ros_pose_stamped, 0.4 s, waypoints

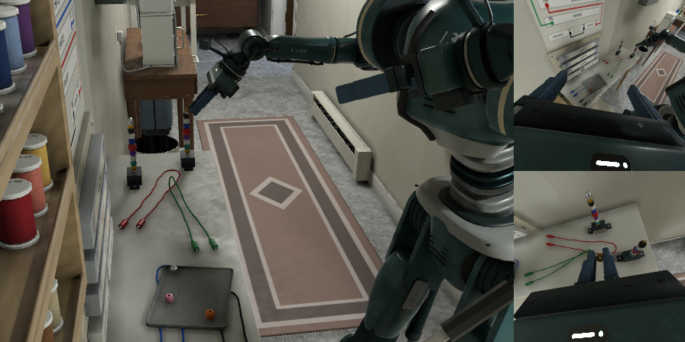R 394 -559 189, 67 -10 -74, -16 -99 -1, 14. L 338 227 486, 46 -77 -43, -88 -48 -9, 110. Base. Camera 701 879 719, -28 -86 -43, -95 30 2
right_pose: {position: {x: 0.3944, y: -0.5585, z: 0.1889}, orientation: {x: 0.929, y: -0.077, z: 0.361, w: 0.023}}
right_gripper: {position: 0.0137}
left_pose: {position: {x: 0.3384, y: 0.2273, z: 0.4856}, orientation: {x: 0.715, y: -0.452, z: 0.476, w: 0.241}}
left_gripper: {position: 0.1100}
base: {forward: 0.0000, left: 0.0000, turn_left: 0.000}

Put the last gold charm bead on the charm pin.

right_pose: {position: {x: 0.3774, y: -0.6330, z: 0.1921}, orientation: {x: 0.919, y: -0.156, z: 0.357, w: 0.056}}
right_gripper: {position: 0.0100}
left_pose: {position: {x: 0.3384, y: 0.2272, z: 0.4855}, orientation: {x: 0.715, y: -0.452, z: 0.476, w: 0.241}}
base: {forward: -0.0001, left: 0.0002, turn_left: 0.000}
